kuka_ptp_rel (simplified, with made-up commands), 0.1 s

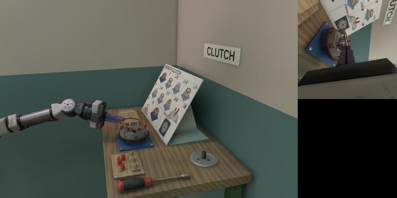R joints -98 71 88 122 61 32 -46, 725 94 95, 71 -68 -21, 15 -14 98, 2. Torso joints 572. Base. Camera 345 -682 464, 53 79 -31, 82 -57 -2

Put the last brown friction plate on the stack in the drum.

PTP_REL {A1 0.26, A2 -0.41, A3 -0.01, A4 -0.34, A5 -0.23, A6 0.54, A7 0.64}
GRIP(0.0)
